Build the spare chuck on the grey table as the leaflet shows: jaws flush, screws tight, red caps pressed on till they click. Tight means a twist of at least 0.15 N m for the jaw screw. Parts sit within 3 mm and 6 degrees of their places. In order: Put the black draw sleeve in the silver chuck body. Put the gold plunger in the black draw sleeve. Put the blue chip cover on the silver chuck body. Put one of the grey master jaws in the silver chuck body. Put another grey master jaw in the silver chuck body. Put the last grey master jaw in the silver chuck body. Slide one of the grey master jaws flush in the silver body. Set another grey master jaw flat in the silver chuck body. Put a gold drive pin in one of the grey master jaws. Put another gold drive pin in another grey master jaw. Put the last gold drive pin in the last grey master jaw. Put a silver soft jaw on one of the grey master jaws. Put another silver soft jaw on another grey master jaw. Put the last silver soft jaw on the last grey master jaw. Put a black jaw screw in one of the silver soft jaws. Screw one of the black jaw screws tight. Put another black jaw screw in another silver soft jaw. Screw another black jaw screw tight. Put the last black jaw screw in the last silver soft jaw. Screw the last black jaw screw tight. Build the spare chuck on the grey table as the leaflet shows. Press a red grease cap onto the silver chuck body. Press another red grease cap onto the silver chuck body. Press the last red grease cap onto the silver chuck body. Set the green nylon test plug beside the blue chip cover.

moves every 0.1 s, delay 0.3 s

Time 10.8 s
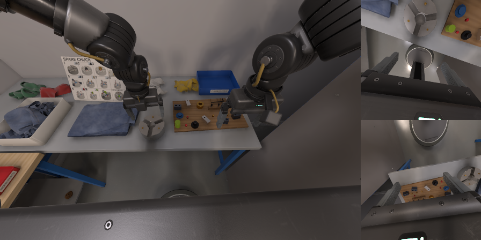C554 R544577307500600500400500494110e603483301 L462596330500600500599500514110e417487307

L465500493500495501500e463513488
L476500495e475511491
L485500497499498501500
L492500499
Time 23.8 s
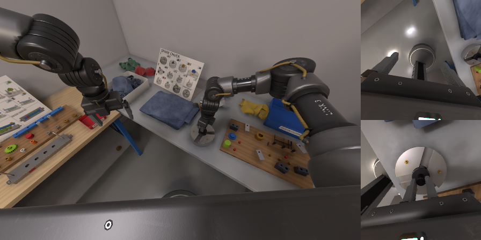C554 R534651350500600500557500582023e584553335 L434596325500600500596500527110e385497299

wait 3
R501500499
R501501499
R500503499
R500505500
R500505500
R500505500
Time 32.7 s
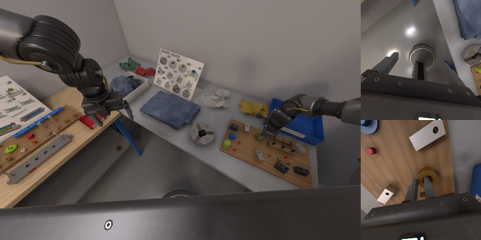C554 R624665343500600500557500582017e639555299 L434597325500600500596500527110e385497300

R499480500
R495478500
R491479501
R483483501
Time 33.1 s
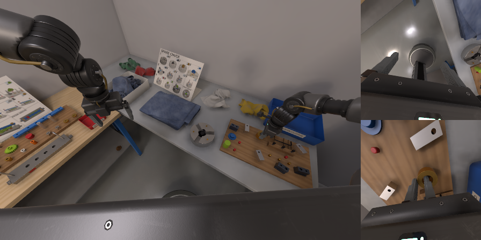C554 R623659343500600500557500582017e641553297 L434597325500600500596500527110e385497300

R475485501
R464487501
R456488502
R450490502
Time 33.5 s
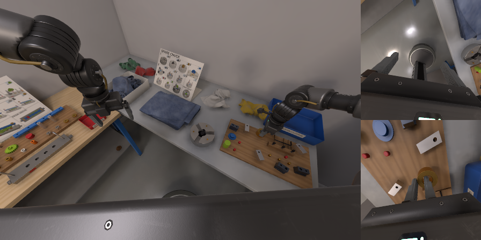C554 R619653343500600500557500582017e641550297 L434597325500600500596500527110e385497300

R446490503
R444492502
R443493502
R445494501e469497528
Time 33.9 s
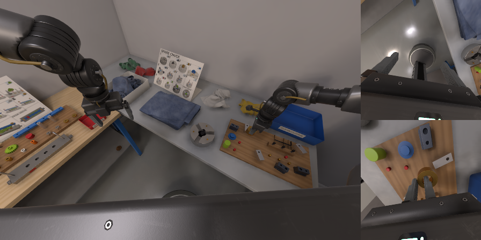C554 R600648344500600500557500582017e636549303 L434597325500600500596500527110e385497300

R444494502e464498530
R444495502e461500529
R444496502e459501527
R445498502e458501524
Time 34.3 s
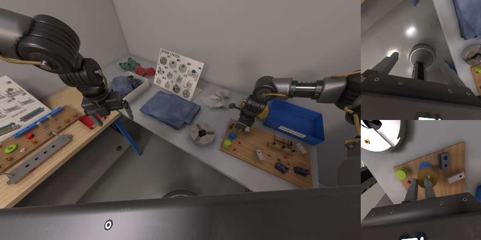C554 R577646345500600500557500582017e624548315 L434596325500600500596500527110e385497299

R445498502e455502523
R448499502e455503520
R453500502e460504515
R461502501e466504511
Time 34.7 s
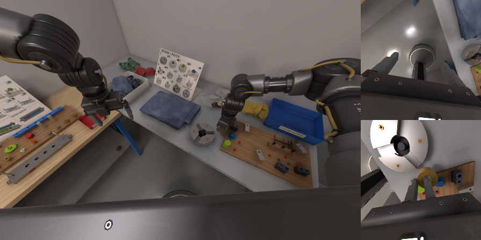C554 R551645346500600499557500582017e603549329 L434596325500600500596500527110e385497299

R469503501
R480505501
R488508500
R495509500
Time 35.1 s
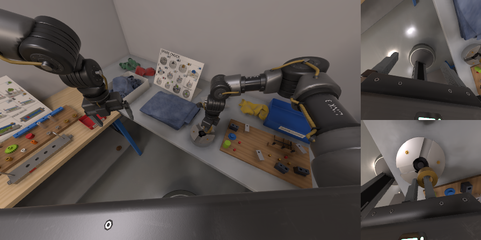C554 R536646347500600499557500582017e590551333 L434597325500600500596500527110e385498300

R499510500
R501509499
R500507499
R500503500
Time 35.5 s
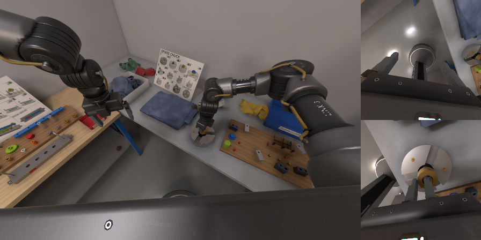C554 R531650347500600500557500582017e584554335 L434597325500600500596500527110e385498300

hold
R500499500
hold
hold
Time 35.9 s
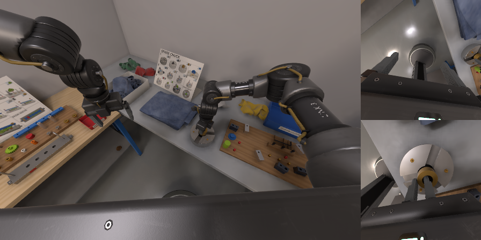C554 R531653347500600500557500582017e584556334 L434597325500600500596500527110e385498300

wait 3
R500499499
R500501499
R500503500
R500505500
R500505500
R500505499
R500505499
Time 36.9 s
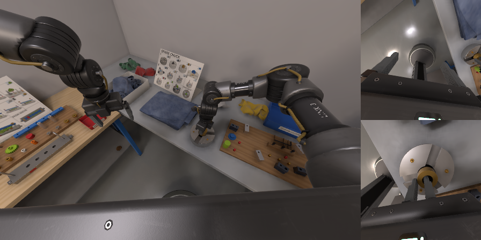C554 R531654347500600500557500582017e584557334 L434597325500600500596500527110e385498300

R500505499
R500504500
R500504500
R500505500
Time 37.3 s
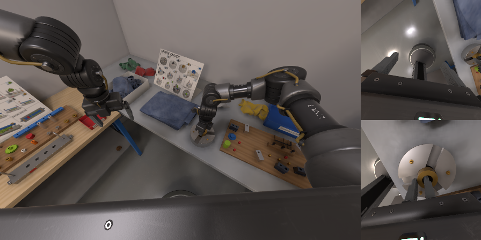C554 R531657347500600500557500582017e583559334 L434597325500600500596500527110e385498300

R500505499
R500505499
R500504500
R500504500
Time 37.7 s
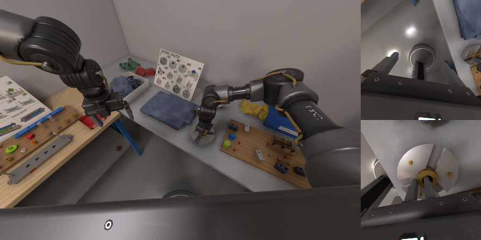C554 R531660347500600500557500582017e583561334 L434597325500600500596500527110e385498300

R500504500
R500505500
R500504500
R500499500
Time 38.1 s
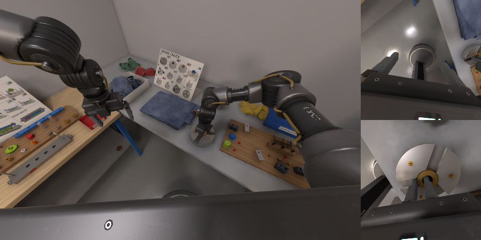C554 R531662347500600500557500582017e582562334 L434597325500600500596500527110e385498300

hold
hold
hold
hold
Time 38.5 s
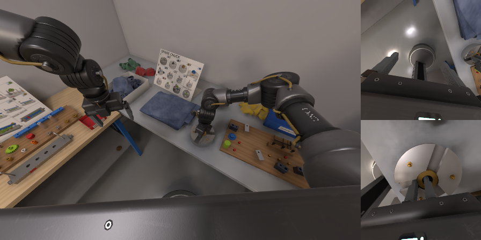C554 R531663347500600500557500582017e582563334 L434597325500600500596500527110e385498300

hold
R500499499500500500510
R500500499500500500506
hold
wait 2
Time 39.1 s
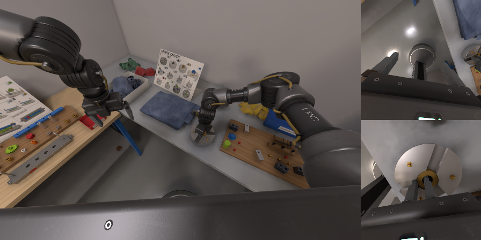C554 R531663347500600500557500582017e582563334 L434597325500600500596500527110e385498300

R500496500
R500489500
R500482500
R501479500
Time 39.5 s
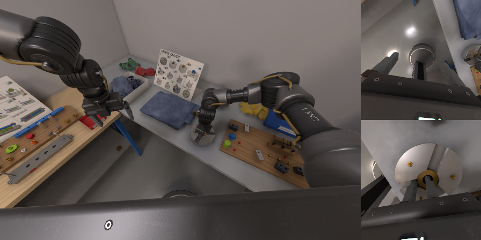C554 R531663347500600500557500582023e582563334 L434597325500600500596500527110e385498300

R502480500
R505483500500500500504
R512487500
R520491501500500500509
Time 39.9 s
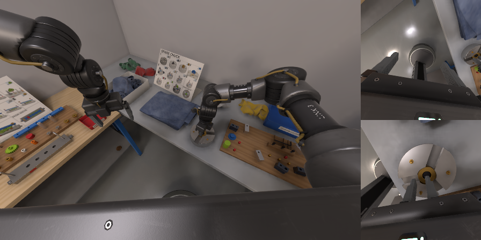C554 R532656347500600500557500582023e584559334 L434597325500600500596500527110e385498300

R528496501
R536499501500500500506
R543502500
R547504501500500500506
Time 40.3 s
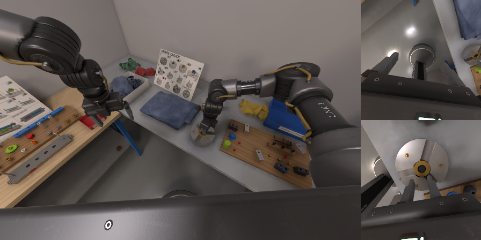C554 R537651347500600500557500582032e589555333 L434597325500600500596500527110e385498300

R550506501
R551507501
R548508500e533498481
R544509500
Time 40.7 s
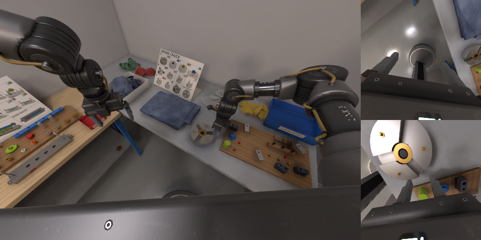C554 R555652348500600500557500582044e603554328 L434597325500600500596500527110e385498300

R538509501
R531509501500500500503
R522509501
R515509500
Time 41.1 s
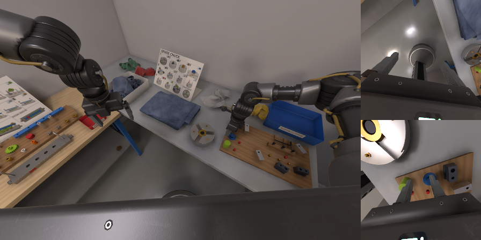C554 R575655348500600500557500582044e617554321 L434597325500600500596500527110e385497300

R507508500
R502507500
R500505500
hold
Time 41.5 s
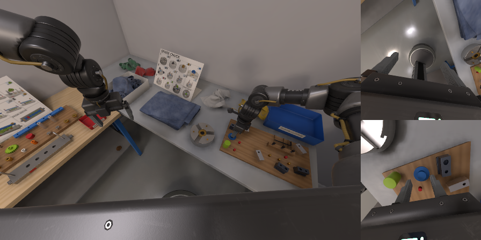C554 R583659348500600500556500583047e622556316 L434597325500600500596500527110e385497300

hold
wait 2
R500504500
R500510500
R500513500
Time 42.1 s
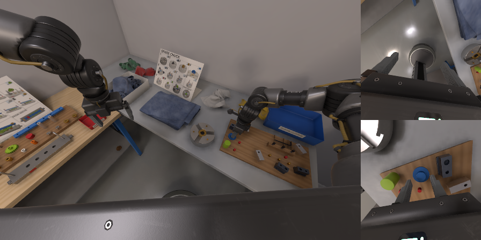C554 R583661348500600500557500582047e622557316 L434597325500600500596500527110e385497300

R500514500
R500512500
R500509500
R500505500
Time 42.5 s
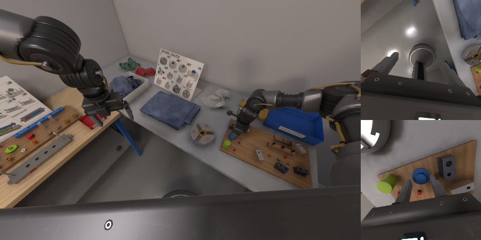C554 R583665348500600500557500582047e622559316 L434597325500600500596500527110e385497300

hold
hold
R500500500500500500460
R500500500500500500460
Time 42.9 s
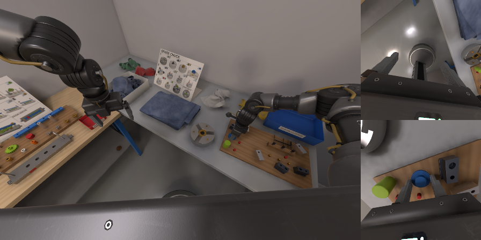C554 R583668348500600500557500582047e621562317 L434597325500600500596500527110e385497300

R500500500500500500460
R500499500500500500470
hold
hold
